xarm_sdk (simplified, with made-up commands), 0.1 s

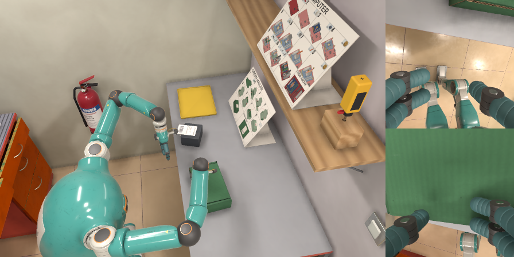R 540 24 109, 1 31 -95, -4 -95 -31, 41, tips 0 -30 145, 12 29 147, -12 28 146. L 422 190 169, 0 -34 -94, 0 -94 34, 39, tips 0 28 145, 12 -28 146, -12 -28 146. Base. Camera 333 -802 1404, 16 67 -73, 96 -29 -5
right.set_servo_cartesian([539.7, 24.2, 108.7, -162.1, 0.0, -2.3])
right.set_gripper_position(279)
right.move_thumb(0.0, -30.0, 145.3)
right.move_index(11.5, 28.8, 146.6)
right.move_middle(-11.5, 28.2, 146.1)
left.set_servo_cartesian([421.8, 190.1, 168.9, 160.0, -0.2, 0.3])
left.set_gripper_position(264)
left.move_thumb(0.0, 28.4, 145.1)
left.move_index(11.5, -28.0, 146.4)
left.move_middle(-11.5, -27.6, 146.5)
base.move(0.0, 0.0, 0.0)

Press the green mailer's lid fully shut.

right.set_servo_cartesian([539.7, 24.3, 101.7, -161.9, 0.0, -2.3])
right.set_gripper_position(285)
right.move_thumb(0.0, -30.0, 145.2)
right.move_middle(-11.5, 28.9, 146.6)
left.set_servo_cartesian([421.8, 190.1, 168.7, 159.9, -0.1, 0.3])
left.set_gripper_position(267)
left.move_thumb(0.0, 28.7, 145.2)
left.move_index(11.5, -28.3, 146.5)
left.move_middle(-11.5, -28.0, 146.6)
